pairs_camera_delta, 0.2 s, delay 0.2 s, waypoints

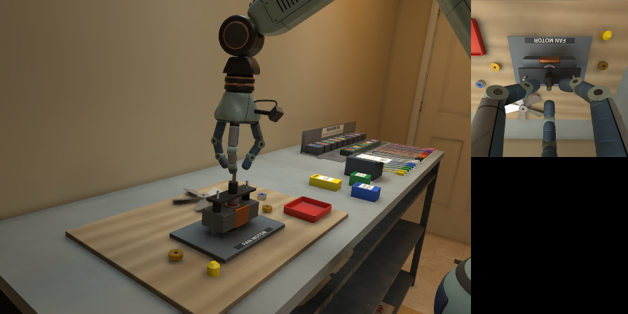R -1 14 721, -6 97 24, -92 4 -38, 33, tips 0 -24 146, 21 12 146, -21 12 147. Base. Camera 353, 7 -97 -24

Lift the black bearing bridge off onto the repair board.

position x=-3 y=+25 z=+7 rotation rx=-0.1 ry=+0.5 rz=+0.2 grip=-1 thumb thumb_x=+0 thumb_y=+0 thumb_z=+0 index index_x=+0 index_y=+0 index_z=+0 middle middle_x=+0 middle_y=+0 middle_z=+0 | base forward=+0 left=+0 turn_left=+0.0
